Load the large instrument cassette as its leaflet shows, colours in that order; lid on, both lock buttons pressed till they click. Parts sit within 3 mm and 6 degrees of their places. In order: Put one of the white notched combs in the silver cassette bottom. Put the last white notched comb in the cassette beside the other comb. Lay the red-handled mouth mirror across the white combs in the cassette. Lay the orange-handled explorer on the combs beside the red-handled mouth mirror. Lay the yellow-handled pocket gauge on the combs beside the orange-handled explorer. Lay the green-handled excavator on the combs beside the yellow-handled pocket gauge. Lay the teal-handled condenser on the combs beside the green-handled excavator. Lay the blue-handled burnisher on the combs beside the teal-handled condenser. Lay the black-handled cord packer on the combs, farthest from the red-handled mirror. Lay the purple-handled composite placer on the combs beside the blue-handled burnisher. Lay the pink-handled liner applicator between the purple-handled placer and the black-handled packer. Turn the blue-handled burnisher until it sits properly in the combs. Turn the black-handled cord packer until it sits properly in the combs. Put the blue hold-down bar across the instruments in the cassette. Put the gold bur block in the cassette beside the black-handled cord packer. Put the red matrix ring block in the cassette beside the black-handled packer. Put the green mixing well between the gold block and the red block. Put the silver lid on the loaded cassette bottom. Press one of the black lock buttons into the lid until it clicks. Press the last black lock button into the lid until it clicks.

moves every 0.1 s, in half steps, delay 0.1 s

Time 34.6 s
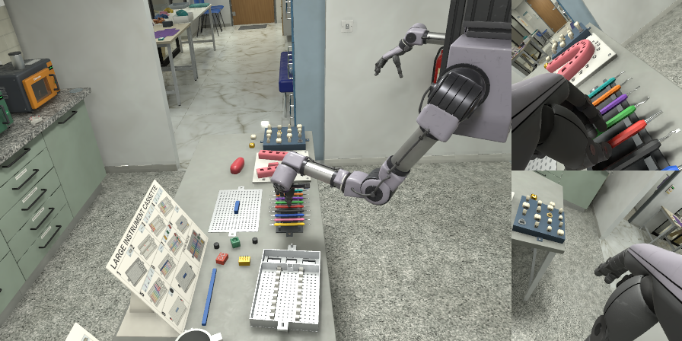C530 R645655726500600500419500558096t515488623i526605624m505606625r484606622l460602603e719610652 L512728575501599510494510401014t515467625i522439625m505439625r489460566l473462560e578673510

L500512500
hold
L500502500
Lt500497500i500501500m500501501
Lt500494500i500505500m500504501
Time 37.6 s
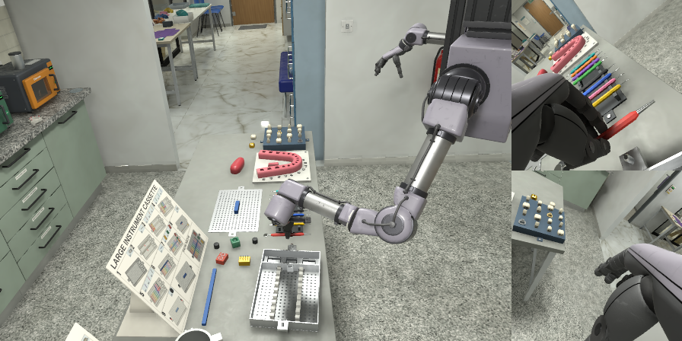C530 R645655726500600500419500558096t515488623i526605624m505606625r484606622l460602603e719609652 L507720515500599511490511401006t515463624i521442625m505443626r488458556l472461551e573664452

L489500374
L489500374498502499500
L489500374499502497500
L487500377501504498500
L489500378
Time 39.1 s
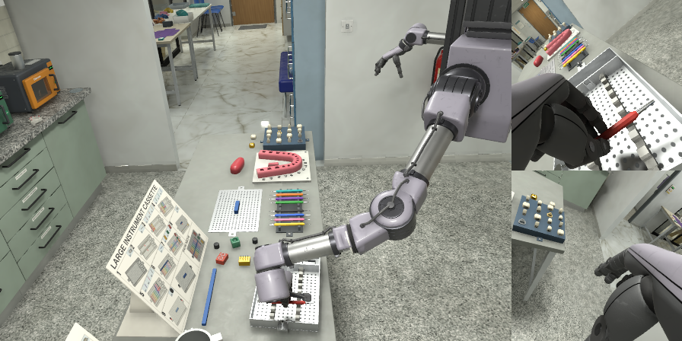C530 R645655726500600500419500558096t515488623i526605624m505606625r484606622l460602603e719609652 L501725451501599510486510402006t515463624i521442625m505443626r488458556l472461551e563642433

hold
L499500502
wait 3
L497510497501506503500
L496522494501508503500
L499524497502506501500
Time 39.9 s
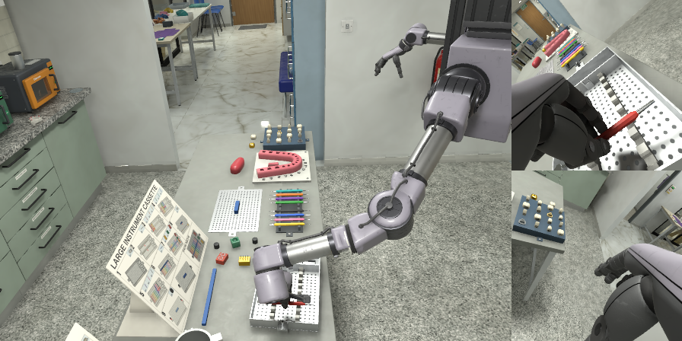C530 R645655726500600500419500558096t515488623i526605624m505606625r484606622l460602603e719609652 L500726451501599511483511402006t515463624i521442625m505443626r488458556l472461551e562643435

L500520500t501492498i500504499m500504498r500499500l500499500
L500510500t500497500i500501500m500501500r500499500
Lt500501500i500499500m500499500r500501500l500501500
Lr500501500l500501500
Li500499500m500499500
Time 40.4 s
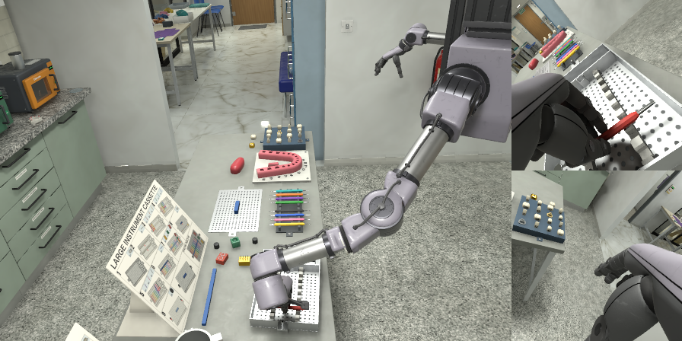C530 R645655726500600500419500558096t515488623i526605624m505606625r484606622l460602603e719609652 L500730450501599511481511402008t515465625i521441626m505442626r488458556l472461551e559646441

Lt500501500i500499500m500499500
Lt500503500i500497500m500497500
Li500497500
Li500498500m500497500r500501503l500501502
Lr500501505l500501505
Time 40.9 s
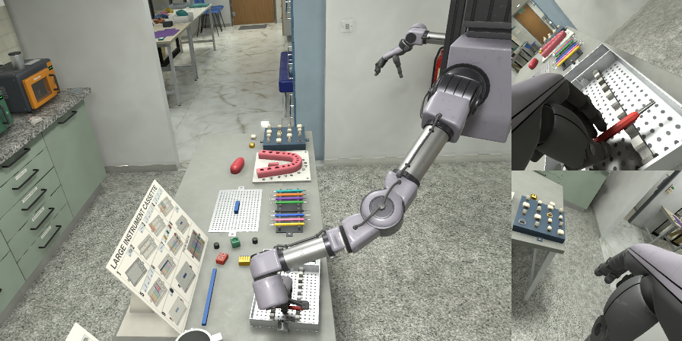C530 R645655726500600500419500558096t515488623i526605624m505606625r484606622l460602603e719609652 L500730450501599511481511402014t515468625i522438625m505439626r488458556l473461551e559646441

L500500500497500501500m500500499r500501507
L500500500491500501500r500501506l500501505
L501500503482500502500r500501505l500500504
L500502506473500504500l500500503
L502502507467500507500
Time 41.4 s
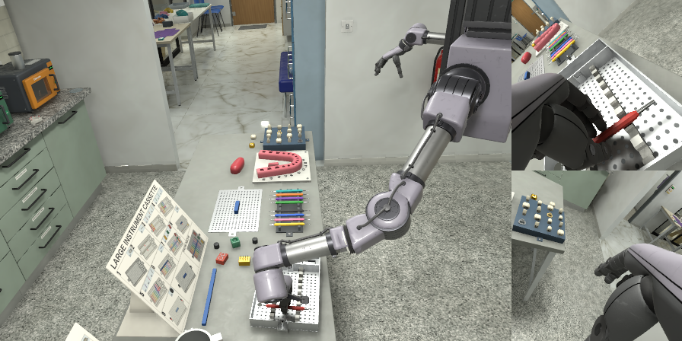C530 R645655726500600500419500558096t515488623i526605624m505606625r484606622l460602603e719609652 L500730450500600502481502402015t515468625i522438625m505438625r489460565l473462558e562646437

L501502509465500508500
L501500509463500507500
L502502511463500507500
L501502509463500507500
L502504507463500507500
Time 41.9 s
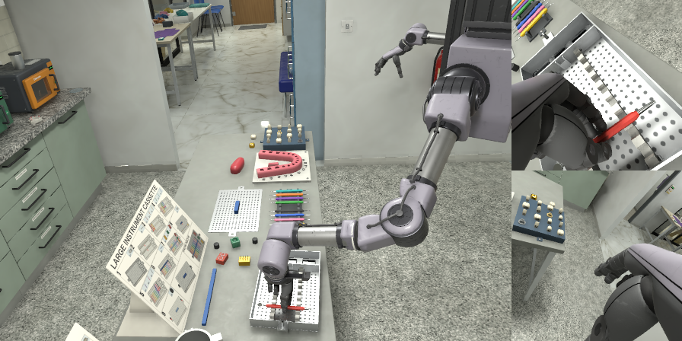C530 R645655726500600500419500558096t515488623i526605624m505606625r484606622l460602603e719610652 L500730451494595469482469407015t515468625i522438625m505438625r489460566l473462559e569647432

L502504507463500507500
L501504509463500507500
L499502508465500508500
L500502506470500506500
L500502504477500504500
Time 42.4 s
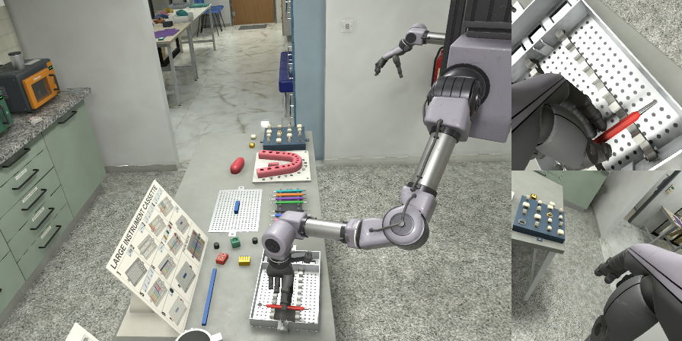C530 R645655726500600500419500558096t515488623i526605624m505606625r484606622l460602603e719610652 L500730452488580441485440421015t515468625i522438625m505438625r489460566l473462559e574657440

L501502503484500502500
hold
hold
Lt500497500i500502500m500501501
Lt500494500i499506500m500504501
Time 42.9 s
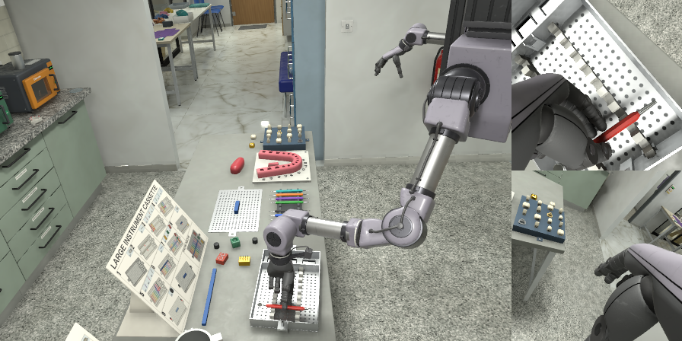C530 R645655726500600500419500558096t515488623i526605624m505606625r484606622l460602603e719609652 L500730452487574434486433427015t515468625i522438625m505438625r489460566l473462559e575662445

Lt500494500m500505500
Lt500494500i499506500m500506500
Lt500499499i500501499m500506499
Lt501493498i500503499m500502499
Lt501488496i500505498m500503497r500499498l500500498
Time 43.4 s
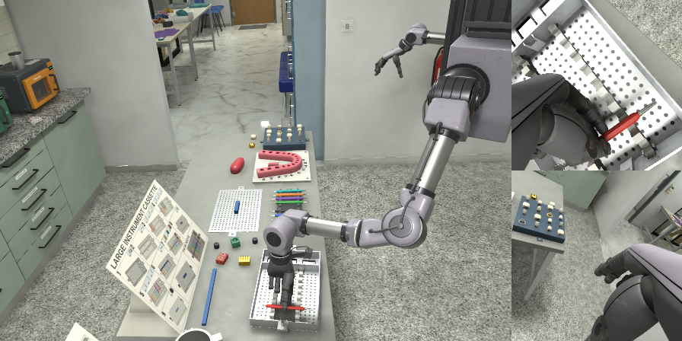C530 R645655726500600500419500558096t515488623i526605624m505606625r484606622l460602603e719609652 L500730452487574434486433427007t515465625i521443626m505444626r489460566l473462559e575662445

Lt501487496r500500497
Li499506498m500505498l500500497
Lt501490497r500500497
Lr500500497l500500498
hold
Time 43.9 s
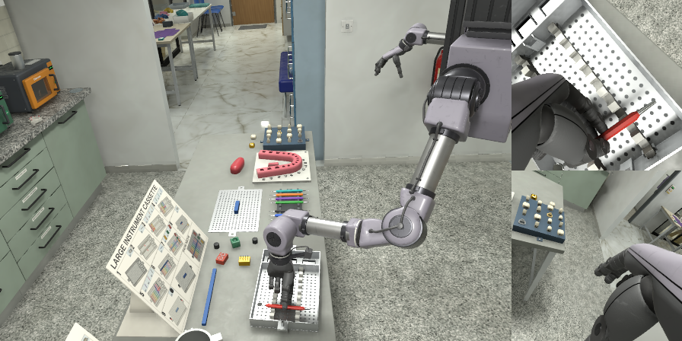C530 R645655726500600500419500558096t515488623i526605624m505606625r484606622l460602603e719610652 L500730452487574434486433427006t515463625i521443626m505443626r489460562l473462556e575662445

Lr500500497l500500498
L500498500
L500490500r500499497l500499498
L499482497
L496480481503500499500r500499498l500499498
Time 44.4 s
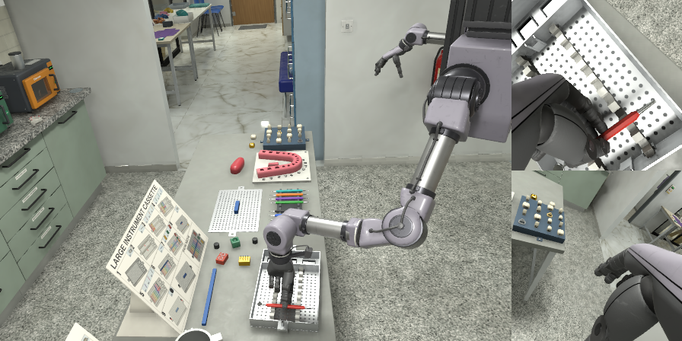C530 R645655726500600500419500558096t515488623i526605624m505606625r484606622l460602603e719610652 L500729452487574434486433427006t515463625i521443626m505443626r488459558l473462553e575662445

L494484466
L492488454503500499500
L494496459t502490497r500498499l500499499
L496498473502500501500
hold
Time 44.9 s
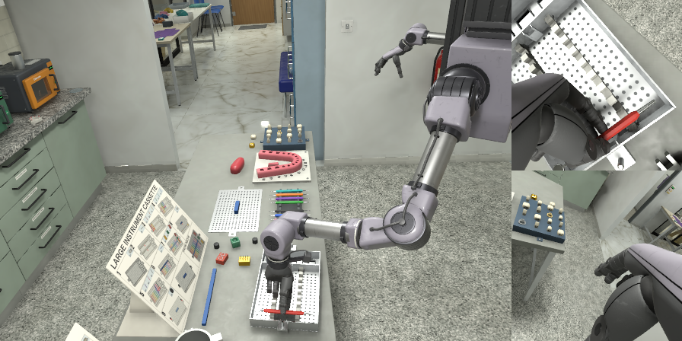C530 R645655726500600500419500558096t515488623i526605624m505606625r484606622l460602603e719609652 L499726443488575435486434426006t515463625i521443626m505443626r488458556l472461552e573655437

hold
hold
L502510505500502500500
L502520507500504500500
L502526505
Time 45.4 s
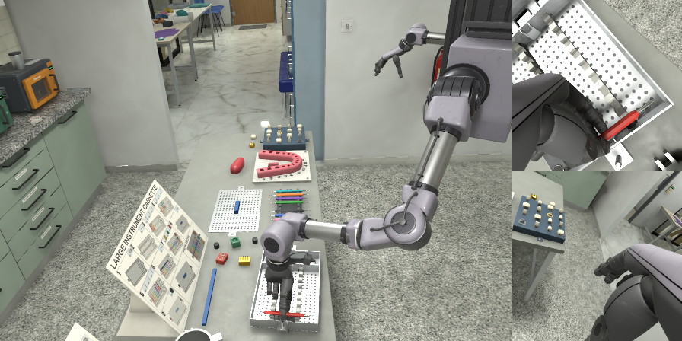C530 R644655726500600500419500558096t515488623i526605624m505606625r484606622l460602603e719609652 L499727443487576436485435426006t515463625i521443626m505443626r488457555l472460551e573655437

L500524500
L501518498
L500514500
L500508500
hold
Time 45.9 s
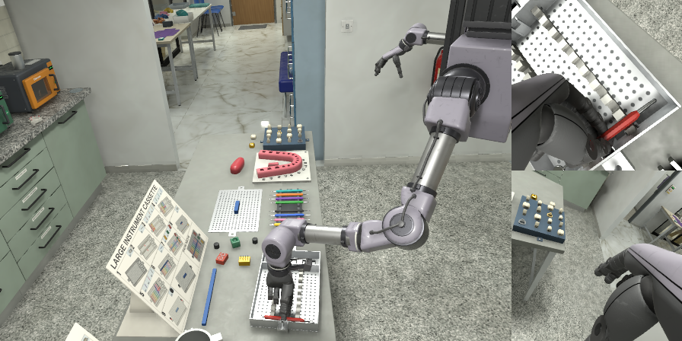C530 R644655726500600500419500558096t515488623i526605624m505606625r484606622l460602603e719609652 L499732443486576436485435426006t515464625i521443626m505444626r488457555l472460551e574658441

L500502500
hold
hold
L500504500
L500506500t500489496m500503498
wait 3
Lt499491498i500504499m500502499
Lt500497500i500501500m500501500
Lt500501500i500499500m500499500
hold
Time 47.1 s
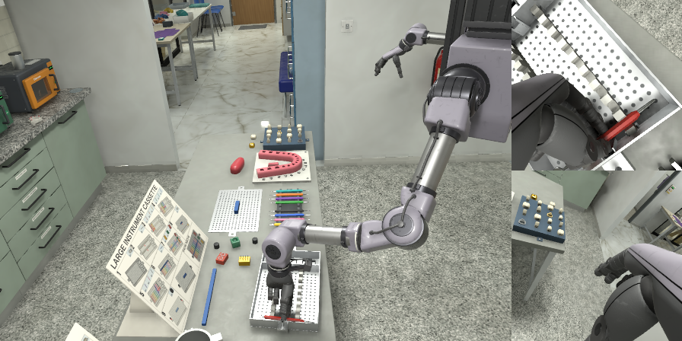C530 R645655726500600500419500558096t515488623i526605624m505606625r484606622l460602603e719610652 L499733443486575436485434426007t516465625i521443626m505444625r488457555l472460551e574658441

Li500499500m500498500
Lt500501500i500498500m500497500
Lt500503500i500497500m500495501
Li500497500m500494501
Lt499504500m500493502
Lt499504500m500492502
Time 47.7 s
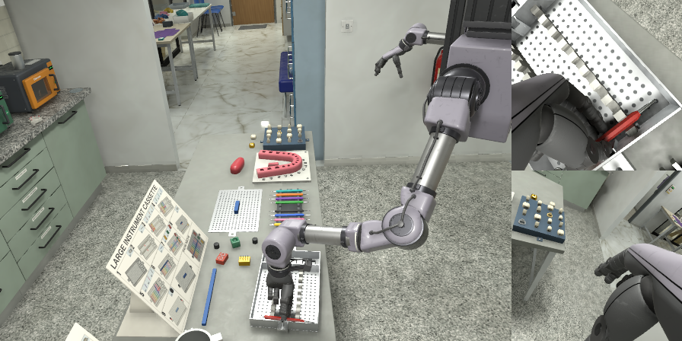C530 R645655726500600500419500558096t515488623i526605624m505606625r484606622l460602603e719610652 L499733444486576436485435426009t516467624i522440626m505444624r488457555l472460551e574659441

Lm500492502
Lt499505501i500499500m500491503
L502502501m500490503
L503494508t498506501m500489503
L505480515m500489503
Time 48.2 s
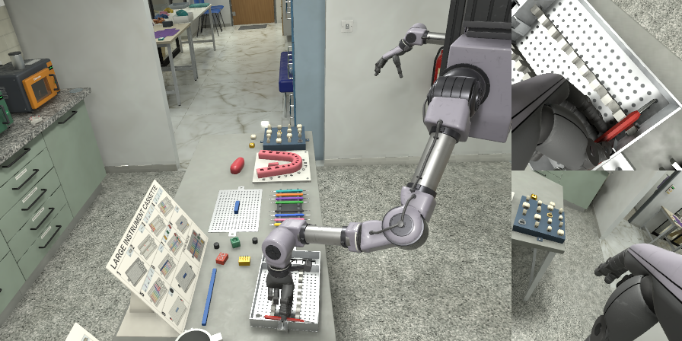C530 R644655726500600500419500558096t515488623i526605624m505606625r484606622l460602603e719610652 L499733443486576436485435426010t516467624i522440625m505444623r488457555l472460551e574658441

L503460514m500491503
L501444513501500498500t500498500m500500501r500501502l500501502
L502444544505500498500t501496500m500505499r500502506l500501504
L508458585512498496500t501495500m500506499r500503506l500501504
L510478613519496496500t500497500m500504499r500502507l500501505
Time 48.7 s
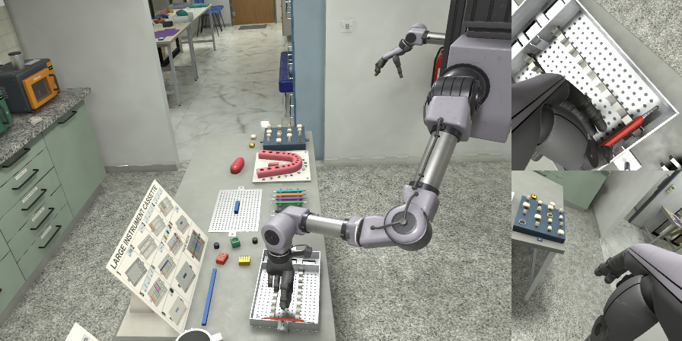C530 R644656726500600500419500558096t515488623i526605624m505606625r484606622l460602603e719609652 L500722449487577437484436425018t515470625i522439626m505435626r488458558l473461553e573654436

L511492622521496495500r500501505l500501504
L511498628521496495500l500501503
L510500630519496495500r500500502
L510500630520496497500l500500501
L511500628520496497500
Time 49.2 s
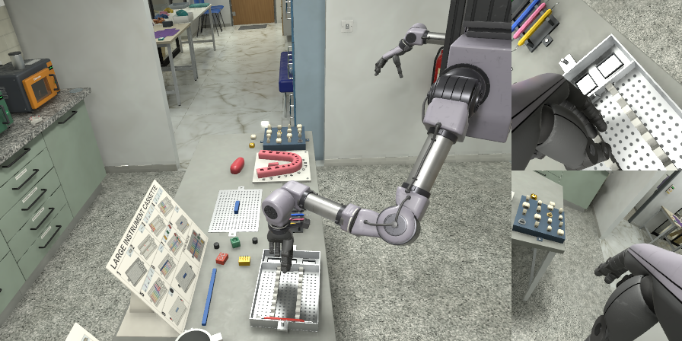C530 R645655726500600500419500558096t515488623i526605624m505606625r484606622l460602603e719610652 L503720481491587451485450415014t515468625i522439626m505439626r489460565l473462559e573665452

L511498626520496497500
L511498626520496497500
L511500626520496497500
L512500625520496497500
L510500624520498497500
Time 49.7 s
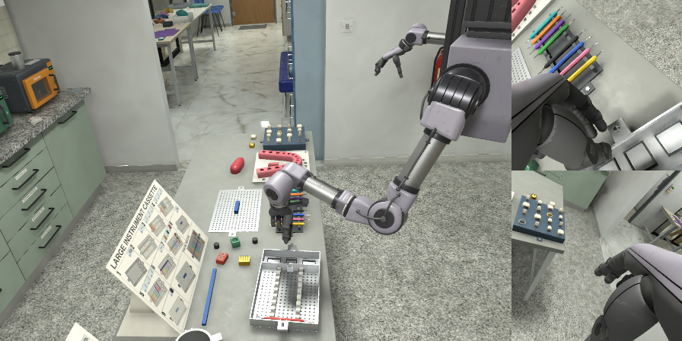C530 R645655726500600500419500558096t515488623i526605624m505606625r484606622l460602603e719610652 L506720516495594468487467406014t515468625i522439626m505439625r489460566l473462559e574673476

L511500626520498497500
L511500626520496497500
L511498626520496499500
L511500626520496499500
L511500626522496500500
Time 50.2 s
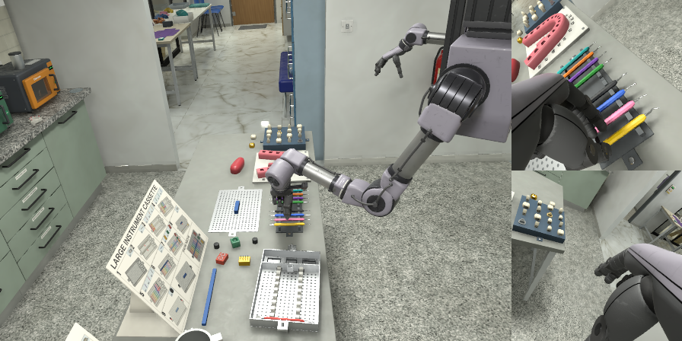C530 R645655726500600500419500558096t515488623i526605624m505606625r484606622l460602603e719610652 L509720550499599485489485402014t515468625i522439626m505439625r489460566l473462559e576674499

L511500626522496498500
L511500626522496498500
L511500622520496499500
L513504612519498501500
L508516585515498501500
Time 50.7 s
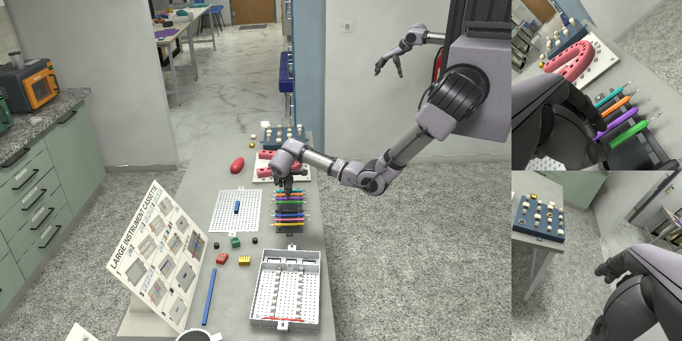C530 R645655726500600500419500558096t515488623i526605624m505606625r484606622l460602603e719610652 L512720584501600503492503400014t515468625i522439626m505439625r489460566l473462559e576669519

L504530551508498501500
L501524520
L500510504502500501500
L500502500502500501500
hold
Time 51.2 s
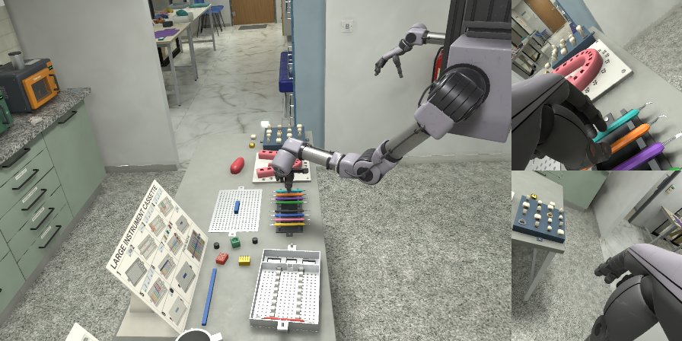C530 R645655726500600500419500558096t515488623i526605624m505606625r484606622l460602603e719609652 L513724597501600510493510401014t515468625i522439626m505439625r489460566l473462559e575665526

L499504497
L501518498
L501532498500498500500
L503534499
L501526498
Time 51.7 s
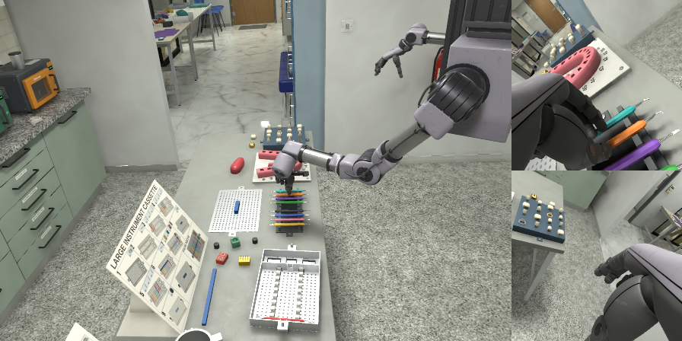C530 R645655726500600500419500558096t515488623i526605624m505606625r484606622l460602603e719610652 L513728596501599510494510401014t515468625i522439626m505439625r489460566l473462559e575664526

L501514498
hold
hold
Lt500497500i500502500m500501500
Lt500494500i499506500m500505500
hold
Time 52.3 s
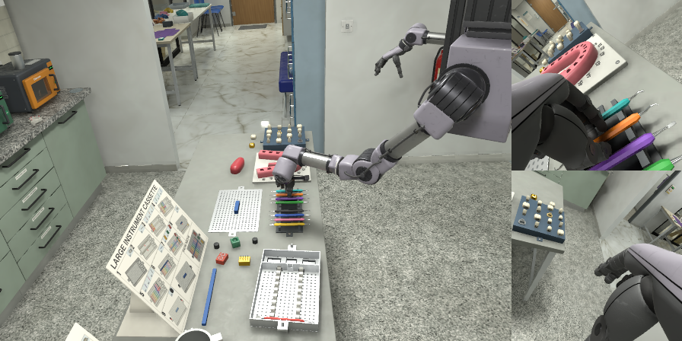C530 R645655726500600500419500558096t515488623i526605624m505606625r484606622l460602603e719609652 L513731596500599510494510401012t515467625i522439626m505440625r489460566l473462559e574664526

Li499506500m500505500
Lt501495498i500502499m500501499
Lt501490497i500504498m500502498r500500498l500500498
Lt501489496m500503498r500500497
Lt501489497i500506498m500505498l500500497
